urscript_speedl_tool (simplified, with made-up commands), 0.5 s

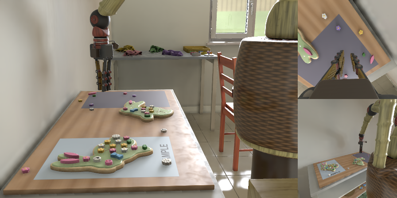R -199 280 1301, 0 100 0, -80 0 60, 23. Base. Camera 353, 0 25 97, 100 1 0

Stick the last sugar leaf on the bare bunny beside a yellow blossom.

speedl(in_tool([-0.030, 0.126, 0.024, -0.01, 0.01, -0.02]), a=5)
rq_move(211)
set_base([0.000, 0.000, 0.000])
